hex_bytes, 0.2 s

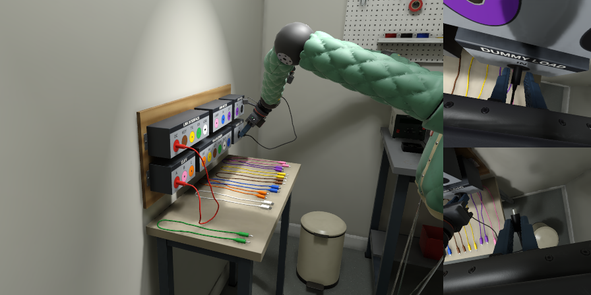R 266 231 1594, -35 93 14, 36 0 93, 14. L 103 394 1460, -55 81 21, 36 0 93, 25. Base. Camera 1321, 0 30 95, 100 -1 0

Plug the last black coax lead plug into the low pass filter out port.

7FD8027FD800800800FFE8007F8783800800800C64800800800
